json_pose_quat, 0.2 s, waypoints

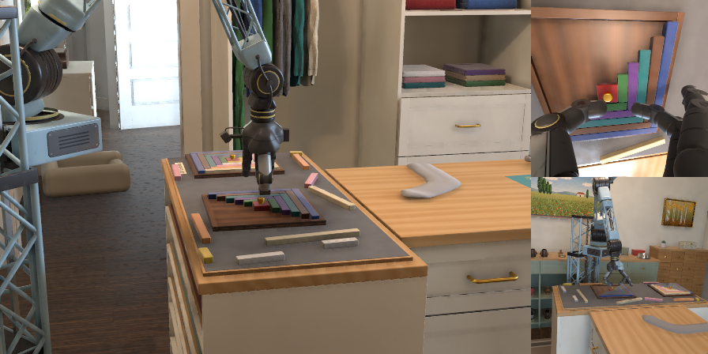R 476 -350 65, 8 8 -99, 70 71 11, 36, tips 0 -31 158, 30 108 170, 0 28 160, -30 107 170. Base. Camera -917 -1480 575, 75 60 -26, 63 -78 0
{"arm": {"position": [0.476, -0.350, 0.065], "rotation": [0.023, 0.379, 0.924, 0.052], "gripper": 0.036, "thumb": [0.000, -0.031, 0.158], "index": [0.030, 0.108, 0.170], "middle": [0.000, 0.028, 0.160], "ring": [-0.030, 0.107, 0.170]}, "base": [0.000, 0.000, 0.000]}

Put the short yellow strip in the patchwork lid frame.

{"arm": {"position": [0.520, -0.326, 0.072], "rotation": [0.021, 0.444, 0.895, 0.049], "gripper": 0.040, "thumb": [0.000, -0.032, 0.158], "index": [0.030, 0.122, 0.159], "middle": [0.000, 0.030, 0.160], "ring": [-0.030, 0.121, 0.160]}}
